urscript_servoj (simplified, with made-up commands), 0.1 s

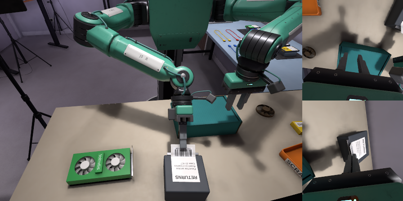R joints 99 24 -111 89 50 -62 -2, 775 -103 100, 71 -6 -70, 70 -7 71, 1. L joints 102 20 -100 75 -78 87 55, 684 86 163, 0 0 -100, 2 -100 0, 30. Torso joints 598. Base. Camera 1067 -213 556, -74 4 -67, 7 100 -3
right: servoj([1.7200, 0.4135, -1.9417, 1.5459, 0.8765, -1.0758, -0.0424])
right: rq_move(252)
left: servoj([1.7838, 0.3576, -1.7465, 1.3146, -1.3571, 1.5230, 0.9580])
left: rq_move(186)
set_torso([0.598])
set_base([0.000, 0.000, 0.0000])

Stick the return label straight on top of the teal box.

right: servoj([1.7443, 0.4134, -1.9167, 1.5138, 0.9373, -1.0764, -0.1051])
right: rq_move(255)
left: servoj([1.7857, 0.3590, -1.7459, 1.3180, -1.3568, 1.5235, 0.9600])
set_base([0.000, 0.000, -0.0001])
